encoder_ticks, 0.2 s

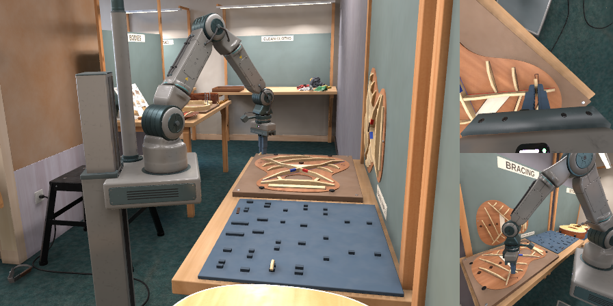R joints -45 33 -13 112 13 37 -3, 443 269 70, -1 0 -100, -45 89 1, 6. Torso joints 564. Base. Camera 134 -1399 482, 10 97 -24, 99 -11 -3
1533,2422,1899,3324,2193,2466,2014,6,564,0,0,2048

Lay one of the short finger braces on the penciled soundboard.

1529,2434,1899,3324,2194,2450,2022,0,564,0,0,2048
